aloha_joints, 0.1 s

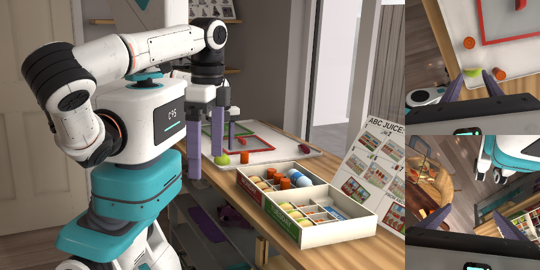R joints 146 48 -108 116 -46 98 -115, 316 -197 1098, 0 0 -100, 0 100 0, 128. L joints 81 139 -86 129 -86 84 116, 125 532 872, 0 0 -100, 81 58 0, 58. Torso joints 299. Base. Camera 578 -937 1394, -33 90 -29, 94 34 0
[1.413, 2.420, -1.498, 2.250, -1.503, 1.471, 2.022, 0.45, 2.551, 0.839, -1.880, 2.027, -0.810, 1.703, -2.005, 1.00, 0.299, 0.000, 0.000, 0.000]

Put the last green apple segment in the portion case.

[1.413, 2.416, -1.509, 2.253, -1.511, 1.462, 2.019, 0.60, 2.551, 0.839, -1.880, 2.027, -0.810, 1.703, -2.005, 1.00, 0.299, 0.000, 0.000, 0.000]
